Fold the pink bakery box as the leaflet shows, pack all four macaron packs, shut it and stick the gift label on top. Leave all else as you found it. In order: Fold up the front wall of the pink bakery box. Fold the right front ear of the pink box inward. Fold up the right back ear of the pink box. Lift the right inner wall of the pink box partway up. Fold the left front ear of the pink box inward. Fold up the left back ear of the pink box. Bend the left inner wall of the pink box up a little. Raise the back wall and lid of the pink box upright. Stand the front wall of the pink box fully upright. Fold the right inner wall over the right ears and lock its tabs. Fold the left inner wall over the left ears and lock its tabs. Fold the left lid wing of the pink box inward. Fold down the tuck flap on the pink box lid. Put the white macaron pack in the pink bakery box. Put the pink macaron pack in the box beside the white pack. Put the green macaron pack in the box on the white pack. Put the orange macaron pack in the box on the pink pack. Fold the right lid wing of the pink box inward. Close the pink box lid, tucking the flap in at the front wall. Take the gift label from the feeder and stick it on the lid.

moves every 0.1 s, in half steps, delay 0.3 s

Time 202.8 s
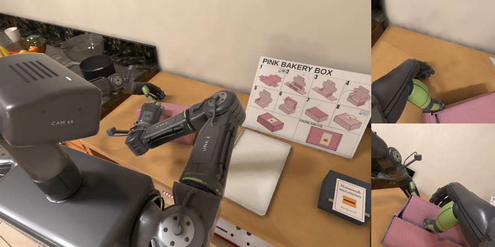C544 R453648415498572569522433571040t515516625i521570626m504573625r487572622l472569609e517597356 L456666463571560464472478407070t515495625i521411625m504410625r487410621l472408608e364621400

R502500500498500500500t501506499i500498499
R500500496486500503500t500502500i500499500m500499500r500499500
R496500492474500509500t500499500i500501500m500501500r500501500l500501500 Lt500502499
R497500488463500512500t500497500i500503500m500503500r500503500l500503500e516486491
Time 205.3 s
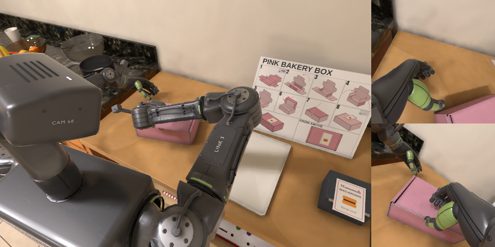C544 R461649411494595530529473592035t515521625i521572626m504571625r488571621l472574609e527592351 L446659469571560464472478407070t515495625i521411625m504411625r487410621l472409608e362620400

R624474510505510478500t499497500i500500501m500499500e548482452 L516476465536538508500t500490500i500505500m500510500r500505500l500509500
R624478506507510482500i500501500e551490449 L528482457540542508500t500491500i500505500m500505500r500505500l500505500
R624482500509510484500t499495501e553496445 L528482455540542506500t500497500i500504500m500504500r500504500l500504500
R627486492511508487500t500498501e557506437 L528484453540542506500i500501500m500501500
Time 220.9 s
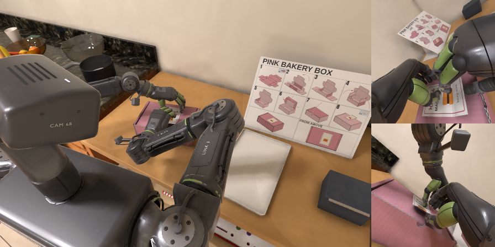C544 R468651410530568567518427566021t515528625i521564626m504564625r488565622l472566609e518604356 L478654424530595502405530495028t515473624i521430626m504430625r487430621l473428609e369618402

R572466470484500505500t500471500i500529500m500524501r500524501l500526499e584460456 Lt499506502
R602460471486500505500t500469500i500531500m500530501r500535500l499529494e606450433 Lt499507502
R615460474488500503500t500478499i500522499m500524500r500525500l501519493e611452414 L502510496
R621464478490500501500t500486498m500517499r500515498e611460396 L500494492t499507501
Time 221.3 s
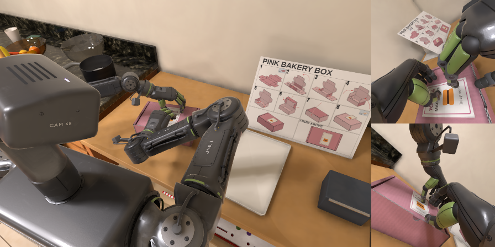C544 R470649405528574560520434572034t515523625i521571626m504571626r488571622l472574609e522601354 L478654424530595502405530495028t515474624i521430626m504430625r487430621l473428609e369618403

R623464480492500502500i500504498r500505499l500505497e600468381 L495476482
R625462480494500502500e593474365 L486474453
R617462478494500502500e575482364 L481488431t501498500
R581474480 L487512447t501496499
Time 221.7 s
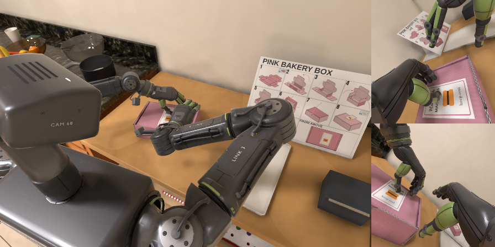C544 R497641399526581552522442579096t515490624i521600626m504605626r488605622l473600605e551590330 L478653423529596501405529495033t514478625i521430626m504430625r487430621l473428609e368616402

R543484490498500500500 L493524480t501496499
R516496501 L498522500t500497499
R504498502
R498498500500502500500
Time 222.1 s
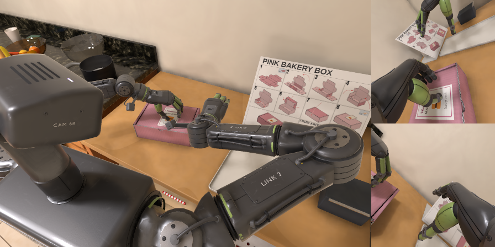C544 R517635394524583550523445581096t515488623i521601626m504606626r488607622l472602604e562588308 L476652413530595502405530495032t515478625i521430626m504430625r487430621l473428609e363616401

L500502498
R500498498
Lt498502501
L488484503t498514501i500489500m500489500r500489500l500489500
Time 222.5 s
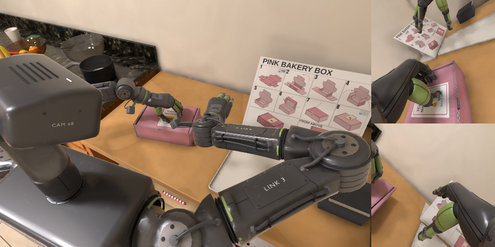C544 R519634395525584549523446581096t515488623i521601626m504606626r488607622l472602604e562588308 L475654413530595501405530495029t516475624i521430626m504430625r487430621l473428609e363617401

L463446514t498530499i500477500m500479500r500481501l500482500
L433422525t500534498i500468499m500470500r500469500l500476496
L404430529t501525497i500475498m500476500r500475500l501483494e431474470
L388446532t501512498m500484499r500484499l500486493e426482462
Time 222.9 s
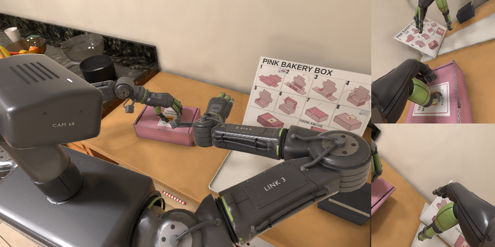C544 R519635395525584549523446581096t515488623i521601626m504606626r488607622l472602604e562588308 L474652414529596501405529495043t514482625i521424626m504424626r487424622l472422610e363616401

L386452536t500504500r500493499l499493496e428486458
L386456536l499494497
L392458535m500499500l499495498
L417468526
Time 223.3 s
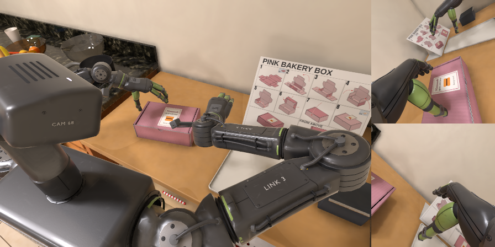C544 R519634394525584549523446581096t515488623i521601626m504606626r488607622l472602604e562588308 L450637422530595502405530496096t515513622i521395624m504395625r487394622l473400605e345610392

L457482512
hold
hold
hold
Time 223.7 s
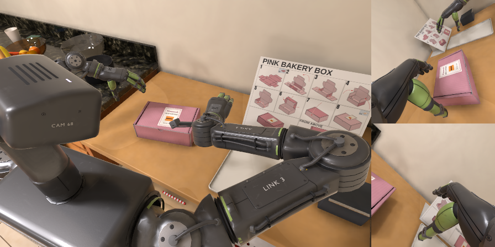C544 R519634395525584549523446581096t515488623i521601626m504606626r488607622l472602604e562588308 L433631428530595502405531496096t515513623i521395624m504394625r487393621l473397603e337610386

hold
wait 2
L502498496
hold
hold
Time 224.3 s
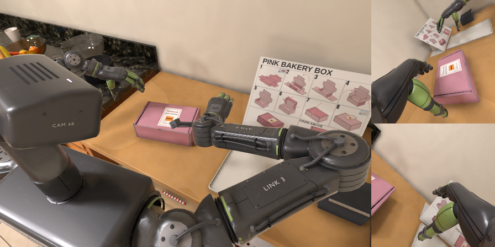C544 R519634395525584549523446581096t515488623i521601626m504606626r488607622l472602604e562588308 L433630428530595501405530496096t515513623i521395624m504394625r487393621l473397603e337609386

hold
hold
hold
hold
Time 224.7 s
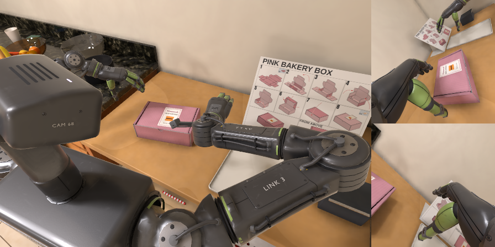C544 R519634395525584549523446581096t515488623i521601626m504606626r488607622l472602604e562588308 L433630428530595501405530496096t515513623i521395624m504394625r487393621l472397603e337609386

hold
hold
hold
hold
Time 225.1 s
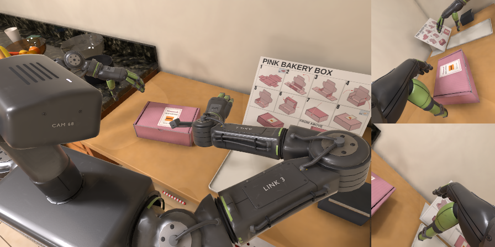C544 R519634395525584549523446581096t515488623i521601626m504606626r488607622l472602604e562588308 L433630428530595501405530496096t515513623i521395624m504394625r487393621l472397603e337609386

hold
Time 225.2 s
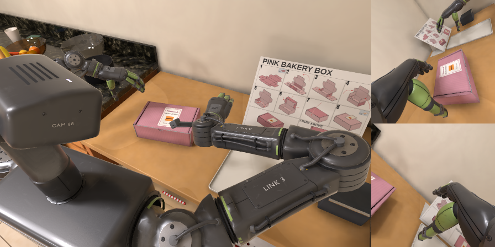C544 R519634395525584549523446581096t515488623i521601626m504606626r488607622l472602604e562588308 L433630428530595501405530496096t515513623i521395624m504394625r487393621l472397603e337609386

hold
hold
hold
hold
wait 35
done
